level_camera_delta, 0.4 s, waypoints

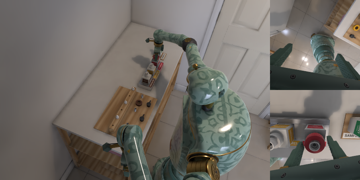R 201 1168 1295, -1 100 0, 15 0 99, 59. L 2 884 348, 0 100 0, 15 0 99, 110. Base. Camera 1292, 2 77 63, 100 -3 0

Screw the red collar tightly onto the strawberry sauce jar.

R501500500501397500500 L500500500500500500500 B500501500
